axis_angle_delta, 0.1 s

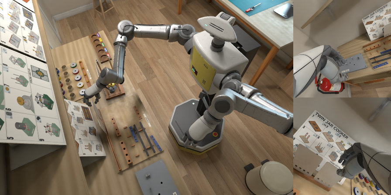R 800 -157 1057, 26 0 -97, 97 0 26, 20, tips 16 33 135, 26 68 135, 7 69 135, -11 43 71. L 426 362 1255, 0 0 -100, -96 -27 0, 35, tips 14 -25 134, 26 -77 136, 7 -77 135, -11 -43 71. Base. Camera 659 554 2061, -15 -50 -85, -90 42 -8

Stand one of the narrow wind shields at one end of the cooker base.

right position: 0.1 0.0 -0.6; rotation: 0.32 0.76 -0.56 0.9; gripper: 1.9; thumb: 0.0 0.0 0.0; ring: 0.0 0.0 0.0
left position: 0.0 0.0 0.0; gripper: 3.5; thumb: -0.1 0.0 0.0; index: 0.0 0.1 0.0; ring: 0.0 0.0 0.0
base: 0.0 0.0 0.0
